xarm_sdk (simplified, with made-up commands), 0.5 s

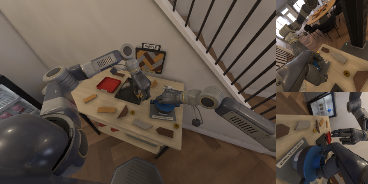R 479 -12 119, 56 13 -82, -23 97 0, 49, tips 15 13 125, 24 76 126, 6 77 126, -10 40 66, -21 39 60. L 432 132 158, 0 0 -100, 42 91 0, 37, tips 14 -21 124, 24 -73 125, 6 -73 125, -10 -40 66, -21 -39 60. Base. Head 20 47. Camera 109 28 557, 64 23 -73, 34 -94 0
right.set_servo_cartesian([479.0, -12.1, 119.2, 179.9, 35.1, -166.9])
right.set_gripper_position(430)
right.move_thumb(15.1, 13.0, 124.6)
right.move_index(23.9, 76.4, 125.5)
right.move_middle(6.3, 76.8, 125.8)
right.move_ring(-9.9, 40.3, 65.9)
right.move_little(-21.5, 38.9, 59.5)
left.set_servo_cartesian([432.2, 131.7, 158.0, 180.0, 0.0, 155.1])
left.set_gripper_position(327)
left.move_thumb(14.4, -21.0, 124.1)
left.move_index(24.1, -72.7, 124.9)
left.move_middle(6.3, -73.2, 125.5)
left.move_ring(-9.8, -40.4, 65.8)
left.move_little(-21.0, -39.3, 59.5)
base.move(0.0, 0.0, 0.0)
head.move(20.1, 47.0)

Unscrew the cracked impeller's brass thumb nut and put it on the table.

right.set_servo_cartesian([479.2, -12.4, 125.5, 179.9, 35.1, -166.9])
right.set_gripper_position(267)
right.move_thumb(16.4, 38.5, 120.5)
right.move_index(22.6, 63.6, 123.5)
right.move_middle(5.5, 63.4, 122.4)
right.move_ring(-9.9, 40.2, 61.0)
right.move_little(-20.2, 39.9, 54.7)
left.set_servo_cartesian([432.3, 131.6, 158.0, 180.0, -0.1, 155.2])
left.set_gripper_position(325)
left.move_thumb(14.6, -21.7, 124.2)
left.move_index(24.1, -72.3, 124.8)
left.move_little(-21.6, -39.3, 59.9)
head.move(20.0, 47.0)
